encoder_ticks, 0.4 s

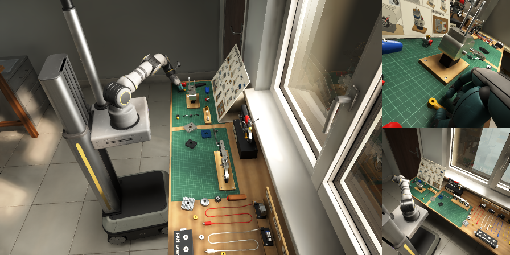R joints -44 80 37 51 108 -97 -7, 404 357 11, 35 -5 -94, 11 -99 9, 11, tips 14 23 90, 14 56 91, 5 37 62. Torso joints 527. Base. Camera 249 -1055 998, 10 72 -68, 98 -18 -5
1543,2956,2472,2633,3276,945,1972,11,14,23,90,14,56,91,5,37,62,527,0,0,2048

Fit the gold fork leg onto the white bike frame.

1534,2987,2466,2600,3270,954,1966,7,14,24,90,15,54,91,5,37,62,527,0,0,2048
